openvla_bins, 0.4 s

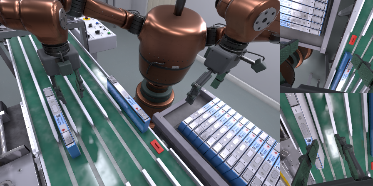R -249 7 528, -12 70 71, 80 -36 49, 48. L 222 4 516, -12 69 71, -80 36 -48, 138. Camera 577, 11 -70 -71

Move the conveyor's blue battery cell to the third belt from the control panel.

193 113 154 127 129 127 101 128 128 128 128 128 128 255
